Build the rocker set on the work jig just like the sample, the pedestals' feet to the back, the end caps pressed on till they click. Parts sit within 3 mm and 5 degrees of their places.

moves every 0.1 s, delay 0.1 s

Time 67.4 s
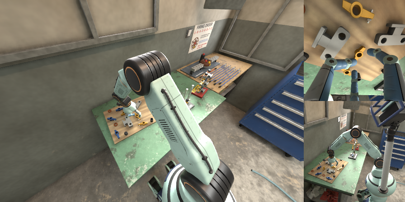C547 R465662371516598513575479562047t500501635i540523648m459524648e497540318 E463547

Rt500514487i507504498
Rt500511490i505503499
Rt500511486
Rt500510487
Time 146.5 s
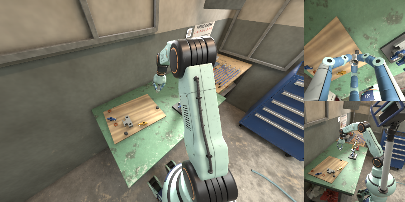C547 R515630410492599508584510446017t500484646i513508646m484509646e528533326 E463547

R557479499t500507497i491495496m511494495
R557479500500500500500t500506497i492496496m510495495
R556479500t500505498i492497497m509495496
R556479500i493497497m508495496
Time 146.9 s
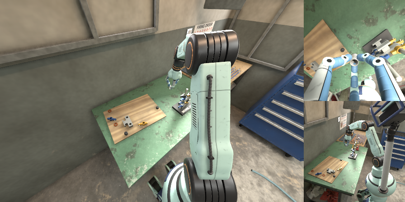C547 R541621410492599508584511446017t500484646i513508646m484509646e537529323 E463547

R557478500i492497497m509495496
R556479500t500506497i491496496m510494495
R554480500i492497496m509495495
R545484500i491496496m510494495
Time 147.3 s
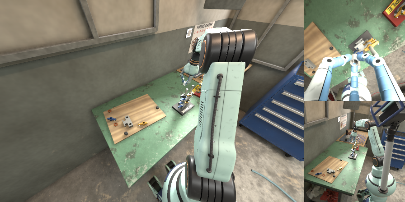C547 R566611409492599508584511446017t500484646i513508646m484509646e547528323 E463547

R534488500t500505498m509495496
R520493500i492497497m508495496
R508497500
hold
